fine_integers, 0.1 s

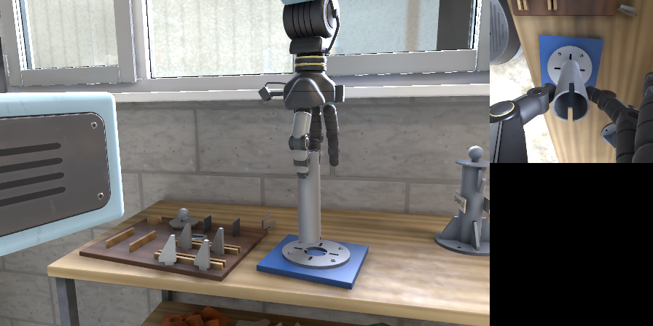R 705 20 200, -2 0 -100, 98 18 -2, 37, tips 0 -32 175, 30 108 170, 0 28 178, -30 95 175. Camera 28 -321 340, 79 58 -18, 59 -81 -2
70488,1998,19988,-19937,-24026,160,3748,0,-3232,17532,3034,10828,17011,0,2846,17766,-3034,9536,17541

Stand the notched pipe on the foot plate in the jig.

70637,274,18671,-20293,-23872,219,2294,0,-424,16477,3034,10851,17025,0,-1297,15832,-3034,9496,17559
